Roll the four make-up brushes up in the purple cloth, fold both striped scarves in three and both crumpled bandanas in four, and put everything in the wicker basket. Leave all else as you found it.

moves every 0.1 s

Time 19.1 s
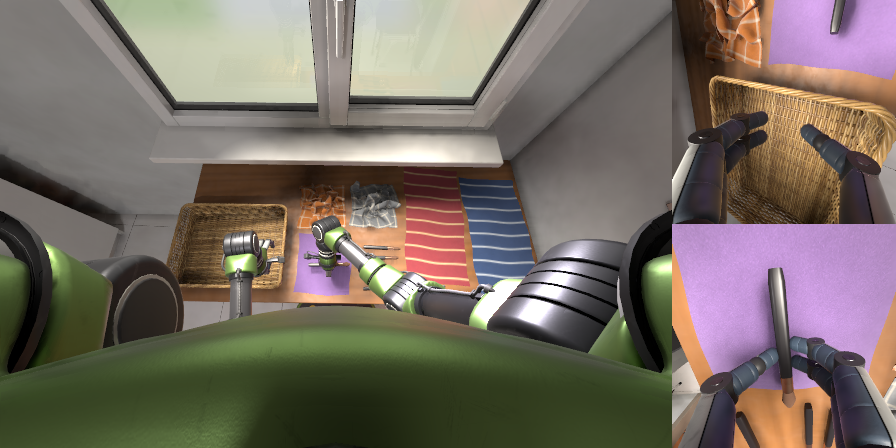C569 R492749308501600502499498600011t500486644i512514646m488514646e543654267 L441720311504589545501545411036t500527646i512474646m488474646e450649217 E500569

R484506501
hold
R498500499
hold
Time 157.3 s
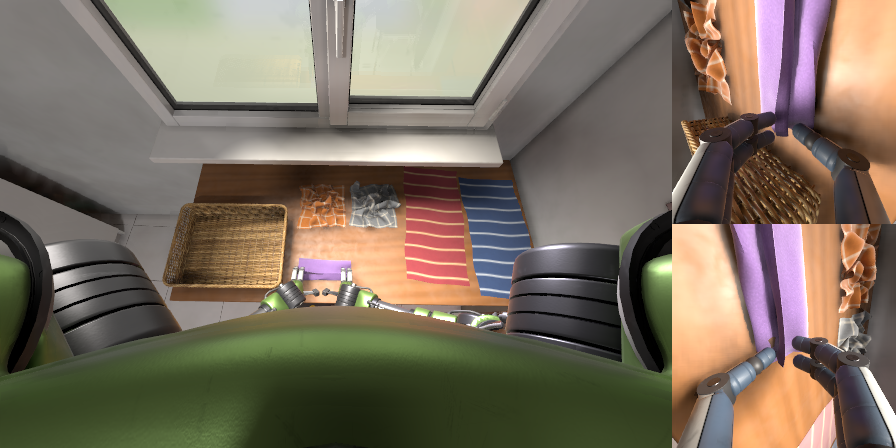C568 R509752297500572569506431572019t500482645i512517646m488517646e578653244 L465752298500572569494569428019t500518646i512483647m488483646e415647226 E500569

R500500499
Ri500499500
L501499499
hold
R500499499 L500500499
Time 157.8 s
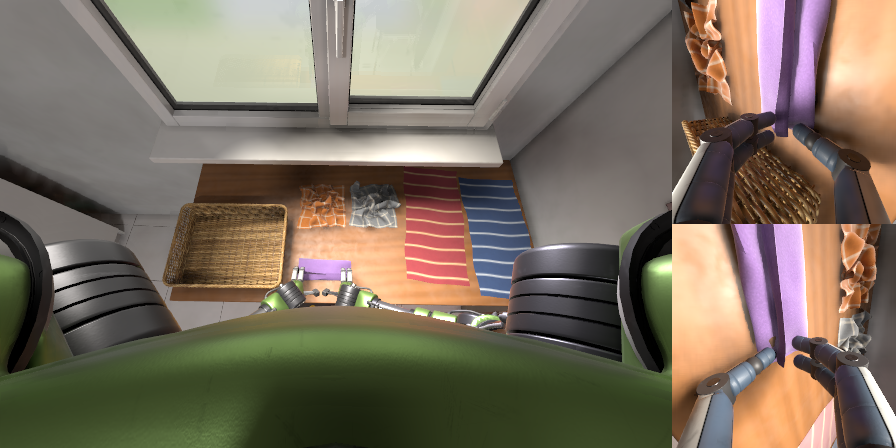C568 R509752297500572569506431572018t500482645i512517647m488517646e578653244 L465751298501572569494569428019t500518646i512483647m488483647e414647226 E500569

hold
hold
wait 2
R501500496498500500500t500491500i500509500m500509500 L500499496498500500500t500504500i500496500m500496500
R501498492495500500500t500483500i500518500m500517500 L500498492495500500500
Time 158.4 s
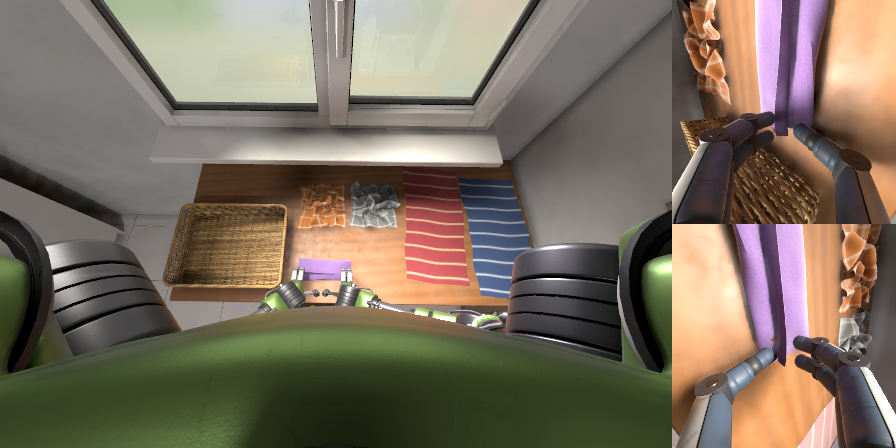C568 R509751296500573569506432573027t500477645i512521647m488521646e578653244 L465751297500573568494568427022t500520646i512481647m488481647e414647226 E500569

R502495489491500500500t500481500i500520500m500519500 L498495488491500500500m500497500
R502492489488500500500 L496492487488500500500
R503488490486500500500t500492500m500507500 L495487487486500500500
R502484493484500500500 L494483489485500500500
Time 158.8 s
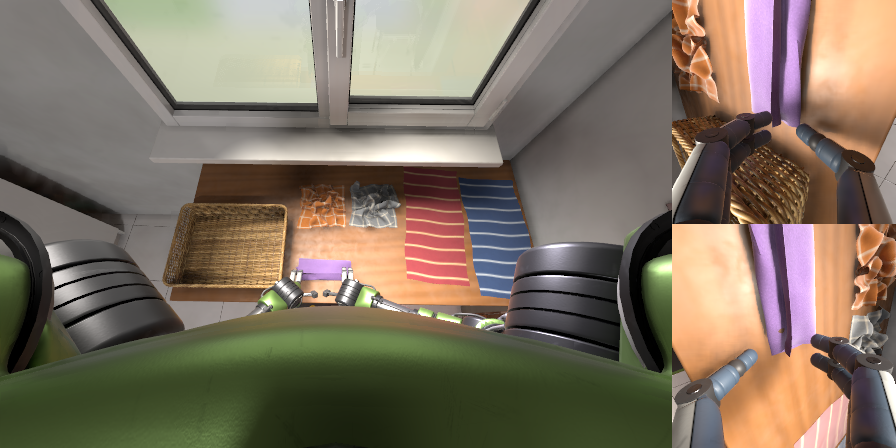C568 R510749292500582558506442582059t500461645i512538647m488537646e580653242 L463749293500582557494557418026t500522646i512479647m488479647e416646222 E500569

R501482496483500500500t500499500 L494480492485500500500
R500483500483500500500 L495479495487500500500
R500484504483500500500 L495478497489500500500
R500486507483500500500 L495478499490500500500
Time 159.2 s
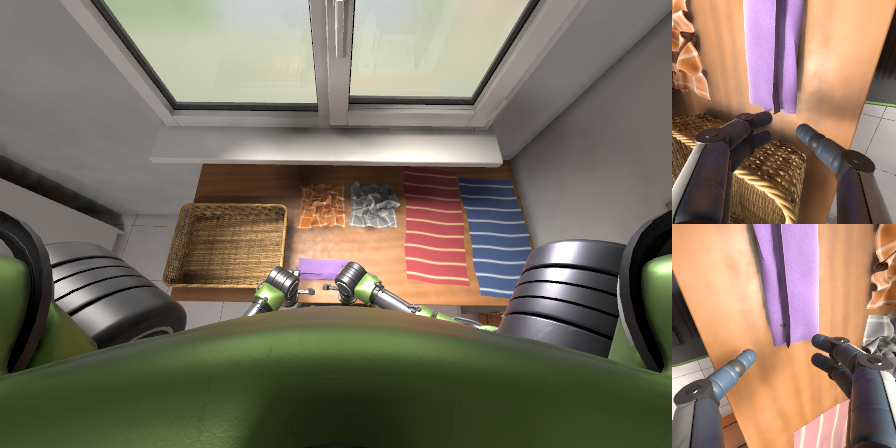C568 R510743292500592540506460592060t500461645i512538647m488538646e576653239 L461742291501590544494544411026t500522646i512479647m488479647e421645216 E500569

R500487509484500500500 L495477499491500500500
R500489510485500500500 L496478500492500500500
R500492510488500499500 L497481500493500501500
R500494508491500499500 L498486501495500501500
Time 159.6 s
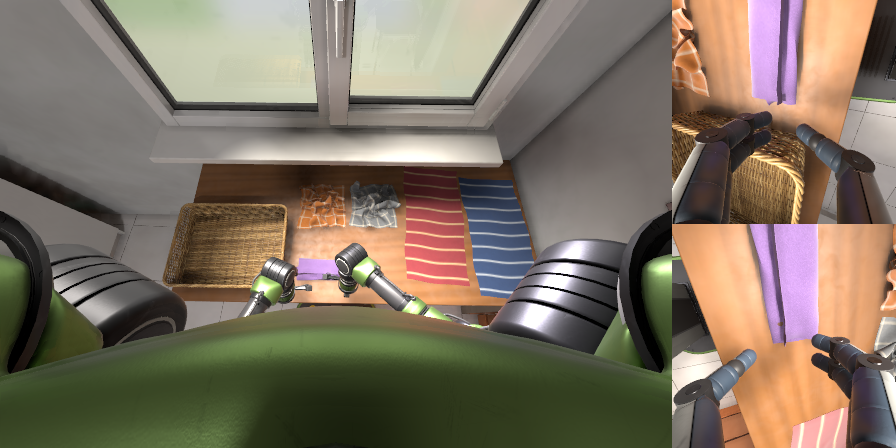C568 R510740294500597524505476597060t500461645i512538647m488538646e569654239 L460734290501593536494536407026t500522646i512479647m488479647e426646214 E500569

R500497505 L499491501
L500496500
R500500500499500500500
hold
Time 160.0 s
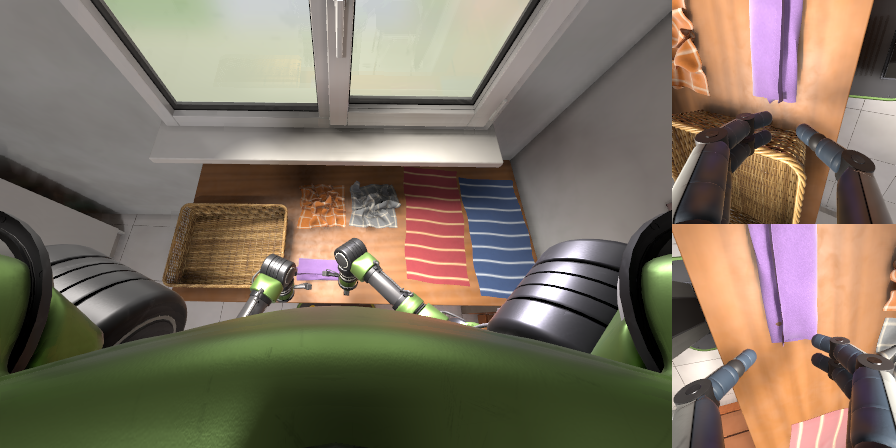C568 R510739295500598521505479598060t500461645i512538647m488538646e567655241 L460733290500594534493534406026t500522646i512479647m488479647e426646214 E500569

hold
R501501501499500500500t500504500i500496500m500496500 L501502502498500500500t500499500i500502500m500501500
R500502501498500500500t500512500i500488500m500488500 L502504504496499500500t500494498i500505498m500505498
R500504503496500500500t500512500i500488500 L503507506493499500500t500497500i500503500m500503500
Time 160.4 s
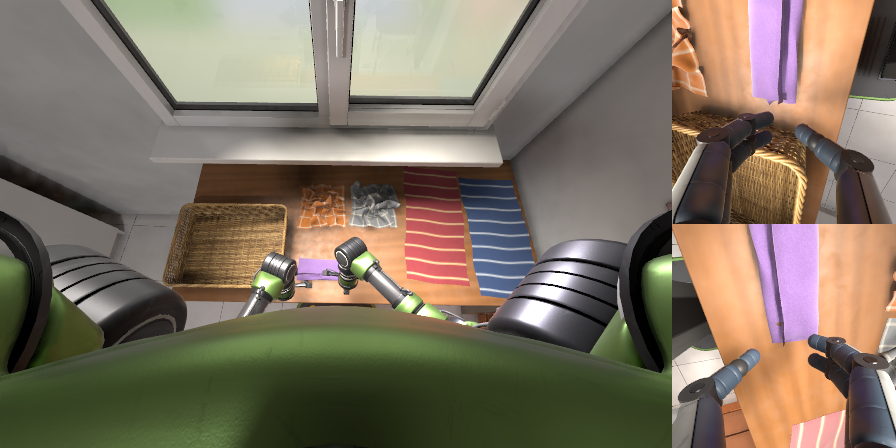C568 R510740296500598519505481598047t500468646i512532647m488531647e566655241 L460734291500595532494532405021t500519645i512482646m488482646e428647216 E500569

R500506504494500500500t500512500i500488500m500488500 L504510508490499500500t500493498i500506498m500505499
R500507505493500500500t500509500i500492500m500492500 L505512511489499500500t500501500i500499500m500499500
R500508504493499500500t500506499i500495499m500496499 L505513512488499500500i500499500m500499500
R499508504493499500500t500503500i500497500m500498500 L505514512487499500500t500503501
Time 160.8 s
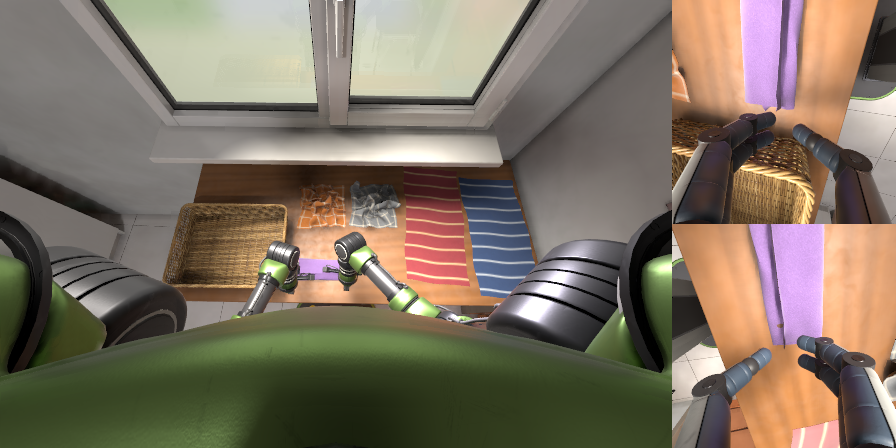C568 R510742297500599511505489599027t500478645i512522646m488522646e562656244 L462738294500598519495519402019t500519645i512482646m488482646e433651223 E500569

R499509504493499500500t500504499i500497499m500497499 L505514512488499500500t500501501
R499508504493500500500t500511496i500491497m500492498 L505514511489499500500
R500508504494500500500t500500501i500499500m500499500 L504514511490500500500
R500507504494500500500t500505498i500495499m500496499 L504514510491500500500
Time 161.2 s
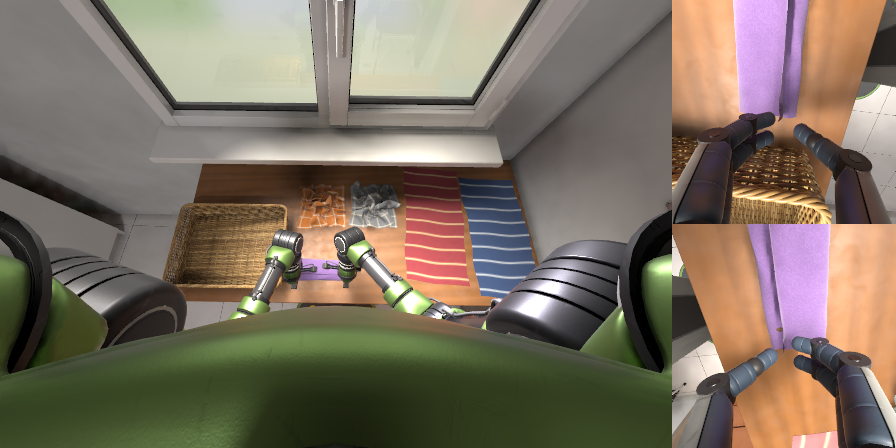C569 R510745298500600503504497600017t500483644i512517645m488518645e558656249 L463743298500600506496506400020t500519646i512482646m488482646e439654235 E500569

R500507503495500500500t500496502i500501501m500501501 L504514509492500500500
R499505503496500500500t500504499i500497500m500498500 L503511507493499500500
R500504502497500500500t500497502i500502502m500501502 L502508506495499500500
R500502501t500503500i500497500m500498500
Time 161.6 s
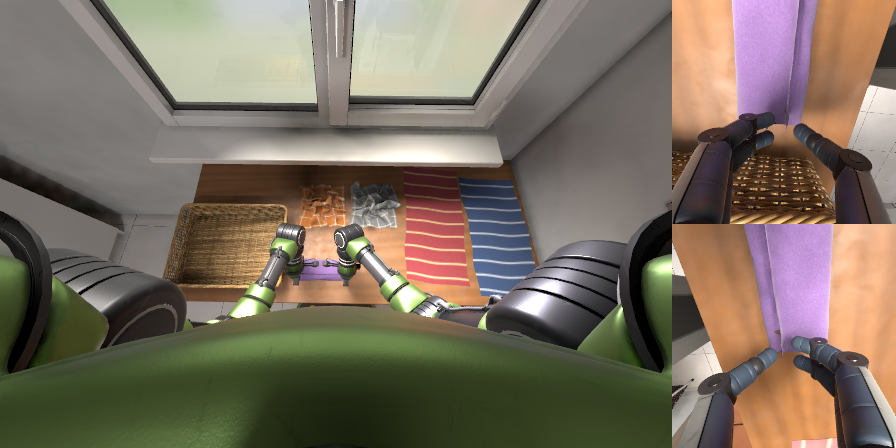C569 R510747299500600498504502600017t500484645i512517646m488518646e555656252 L464747300500600498496498400020t500519646i512482646m488482646e442656243 E500569

R500501500t500497502i500502501m500501501
Rt500497501
hold
Ri500501500
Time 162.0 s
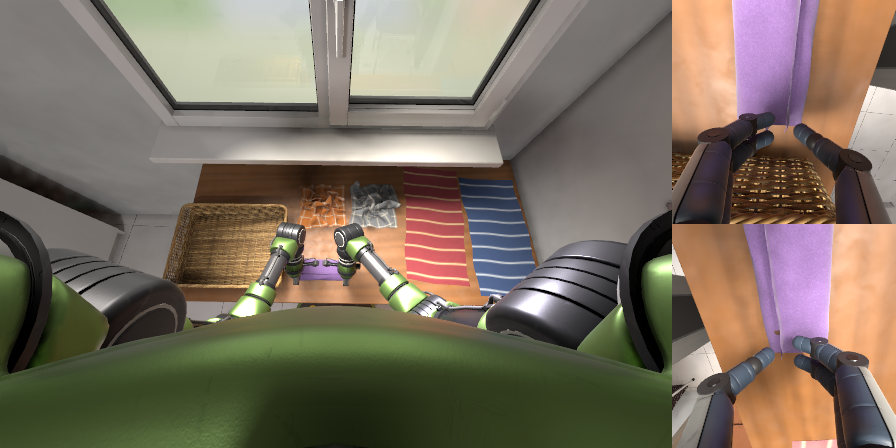C569 R509747299500600498504502600020t500481646i512518647m488518647e555656253 L464747301500600498497498400020t500519646i512482646m488482646e442656244 E500569

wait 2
L500501499
R500502499 L500502499
R500503499 L500503499
R500504499 L500503499
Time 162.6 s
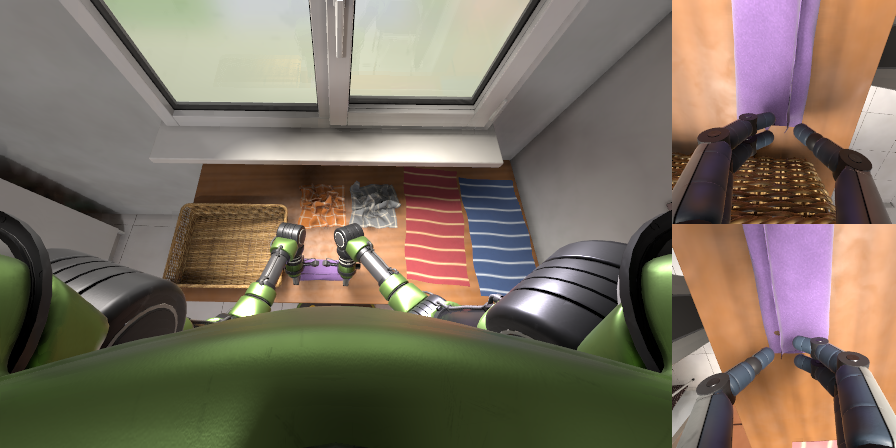C569 R509748299500600498504502600020t500481646i512518647m488518647e555656253 L464748301500600498497498400020t500519646i512482646m488482646e442656245 E500569

R501503499 L500503499
R501503499 L500503499
R500503499 L501504499
R500504499 L501504499
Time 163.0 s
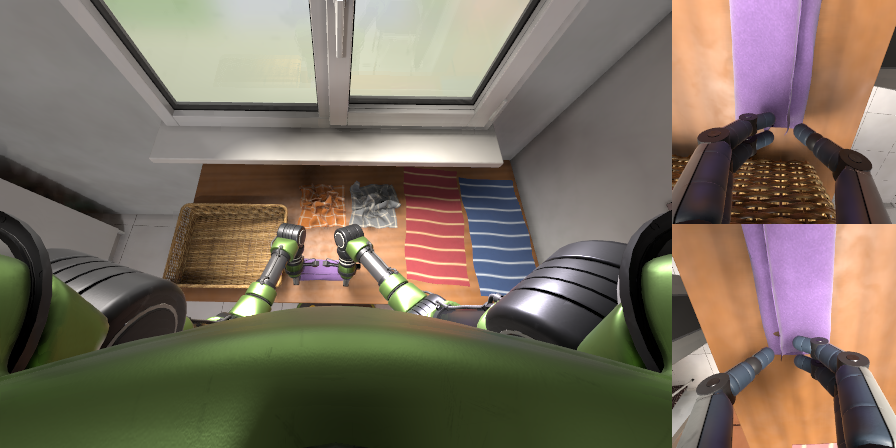C569 R510749299500600498504502600020t500481646i512518647m488518647e555656254 L464749301500600498497498400020t500519646i512482646m488482646e442656245 E500569

R500504499 L500504499
R500504500 L500503499
R500503500 L500503499
R500503500 L500503499
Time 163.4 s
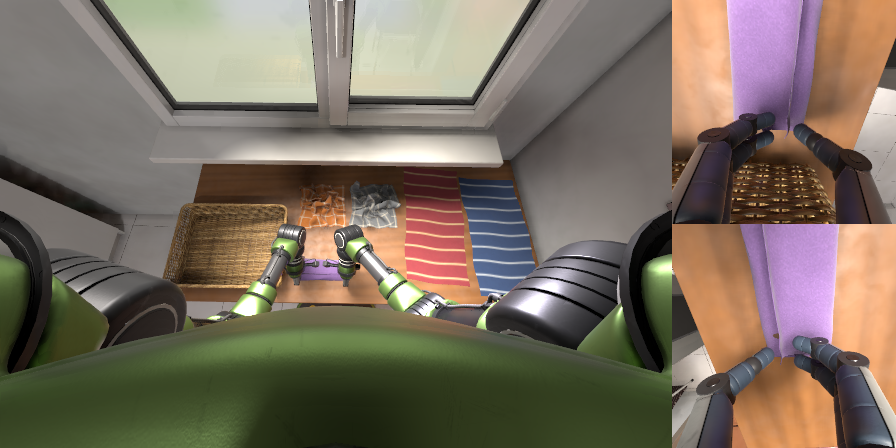C569 R510751299500600498504502600020t500481646i512518647m488518647e554656254 L464751301500600498497498400020t500519646i512482646m488482646e442656246 E500569

R500502499 L500503499
hold
hold
R500500499
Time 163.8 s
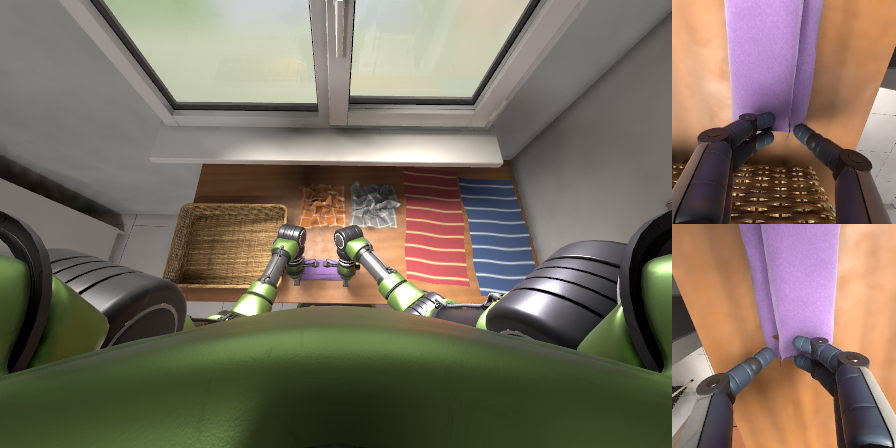C569 R509751299500600498504502600020t500481646i512518647m488518647e554656255 L464752301500600498497498400020t500519646i512482646m488482646e443656246 E500569

hold
hold
hold
R500500499 L500500499
R501501499 L500501498
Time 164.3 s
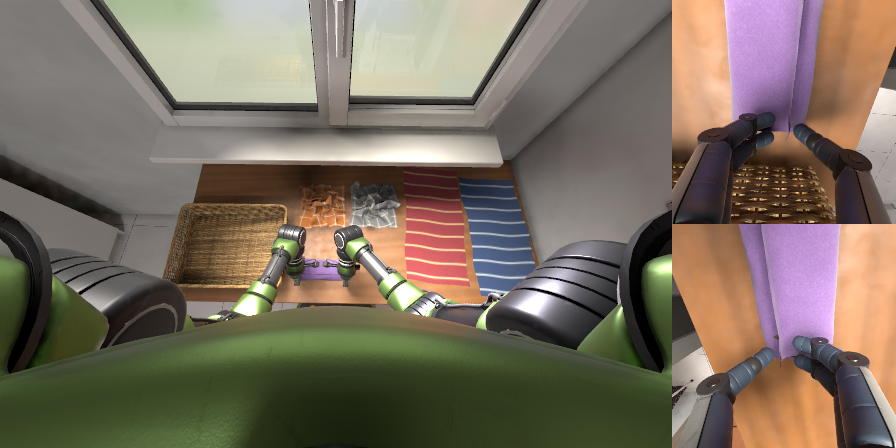C569 R509751299500600498504502600020t500481646i512518647m488518647e554656255 L464752300500600498497498400020t500519646i512482646m488482646e443656246 E500569

hold
R500502499 L500501498
R500501499
hold
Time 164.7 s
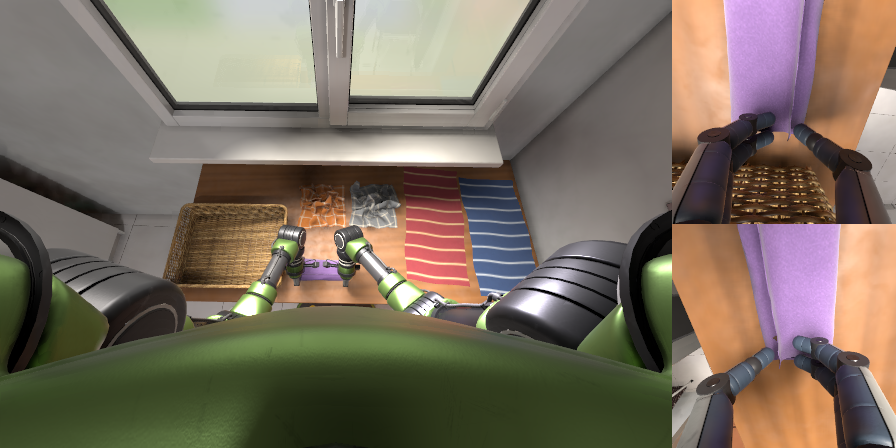C569 R510752299500600498504502600020t500481646i512518647m488518647e554656255 L464752300500600498497498400020t500519646i512482646m488482646e443656246 E500569

hold
Li500499501
Rt500506500i500495500m500495500 Lt500495500i500504501m500504501
hold
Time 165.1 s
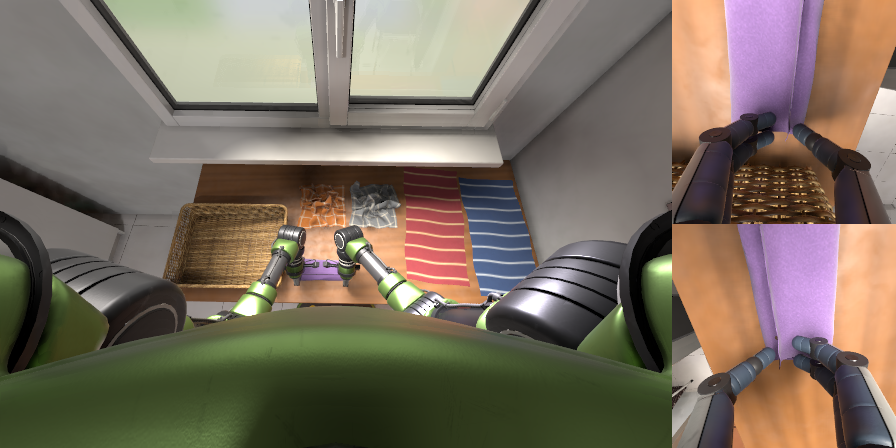C569 R510752299500600498504502600016t500483646i512516647m488516647e554656255 L464752300500600498497498400016t500517646i512484646m488483647e443656246 E500569

Rt500506500i500495500m500495500 Lt500495500i500504500m500505500
Rt500506500i500495500m500494500 Lt500495500i500505500m500506500
Rt500506500i500495500m500495500 Lt500495500i500505500m500506500
Rt500506500i500495500m500494500 Lt500495500i500505500m500505500
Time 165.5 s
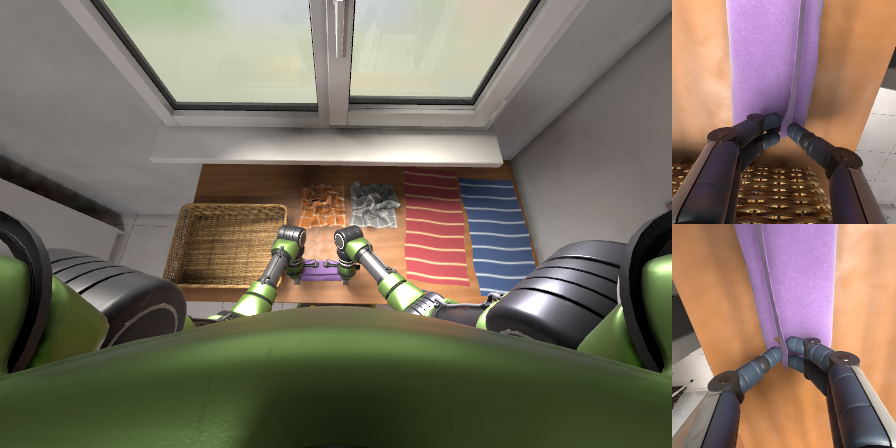C569 R510752299500600498504502600002t500491646i512510647m488510647e554656255 L464752300500600498497498400004t500511646i512490647m488490647e443656246 E500569

Rt500506500i500494500m500494500 Lt500495500i500505500m500506500
Rt500506500i500494500m500494500 Lt500495500i500505500m500506500
Rt500506500i500494500m500494500 Lt500494500i500505500m500506500
Rt500505499i500493499m500493499 Lt500494500i500505500m500506500
